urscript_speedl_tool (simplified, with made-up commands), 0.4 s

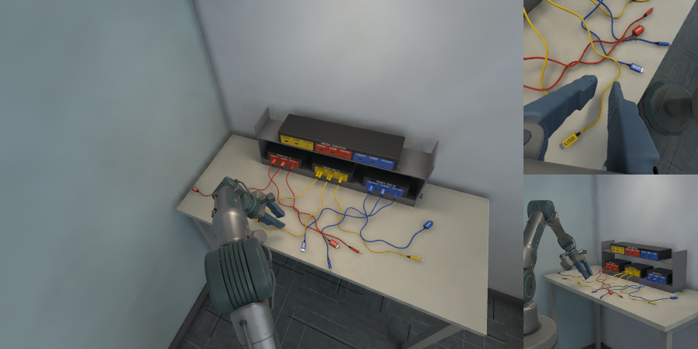R -52 876 491, 57 82 -1, -13 8 -99, 23. Base. Camera 945, -10 77 63, 99 13 0

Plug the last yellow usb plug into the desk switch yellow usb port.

speedl(in_tool([0.008, -0.009, -0.021, 0.43, -0.10, -0.55]), a=5)
rq_move(190)
set_base([0.000, 0.000, 0.000])
